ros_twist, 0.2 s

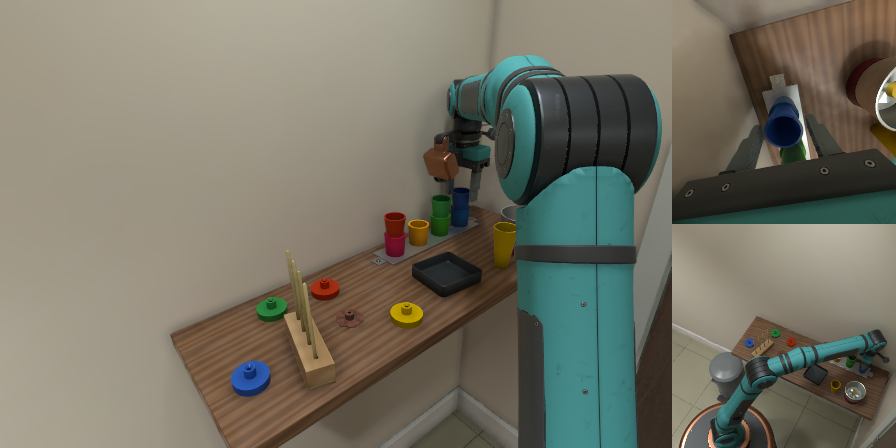R 596 -613 92, 0 0 -100, -100 9 0, 60. Base. Camera 93 217 458, 69 -58 -42, -66 -75 -6

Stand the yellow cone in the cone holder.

twist: {linear: {x: 0.000, y: 0.000, z: 0.000}, angular: {x: 0.00, y: 0.00, z: 0.00}}
gripper: {position: 0.060}
cmd_vel: {linear: {x: 0.000, y: 0.000}, angular: {z: 0.00}}
